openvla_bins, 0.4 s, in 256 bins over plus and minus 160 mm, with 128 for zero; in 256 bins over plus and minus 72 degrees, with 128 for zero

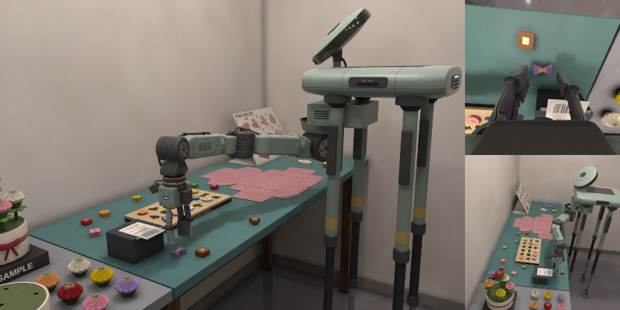R -153 223 1174, 3 98 22, -50 20 -84, 53. Base. Camera 1331, -2 -98 -22

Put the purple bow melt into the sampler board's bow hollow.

129 136 129 128 128 129 112 128 128 128
